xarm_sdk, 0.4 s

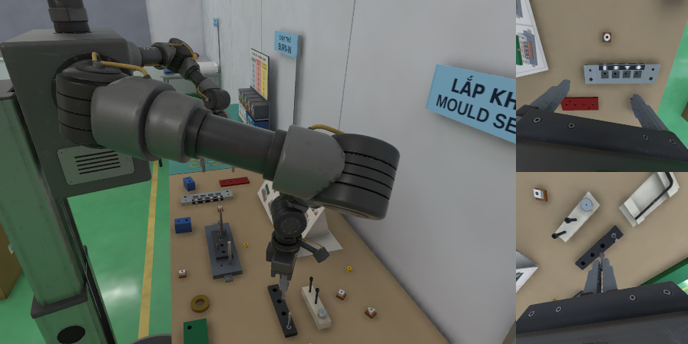R 387 -294 119, 0 1 -100, -66 -75 -1, 5. L 439 332 142, 1 0 -100, -90 43 -1, 110. Base. Camera 80 -771 728, 39 80 -46, 90 -44 0
right.set_servo_cartesian([387.4, -293.9, 119.0, -179.6, 0.1, -41.6])
right.set_gripper_position(36)
left.set_servo_cartesian([439.4, 332.1, 142.0, -179.7, 0.1, -115.6])
left.set_gripper_position(850)
base.move(0.0, 0.0, 0.0)

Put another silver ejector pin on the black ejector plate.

right.set_servo_cartesian([374.2, -224.4, 171.6, -179.9, 0.1, -41.6])
right.set_gripper_position(0)
left.set_servo_cartesian([439.3, 332.5, 141.9, -179.7, 0.0, -115.6])
